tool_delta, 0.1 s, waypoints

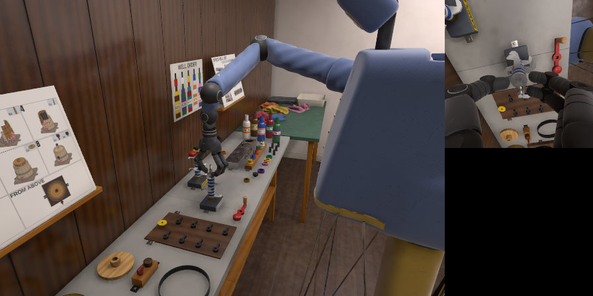R -61 570 1151, 0 100 -5, 81 -3 -59, 31, tips 0 -28 158, 15 26 160, -15 26 160. Base. Camera 736, 0 36 93, 100 1 0

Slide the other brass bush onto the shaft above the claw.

R503501496501500500503t500499500i500501500m500501500 B500500500
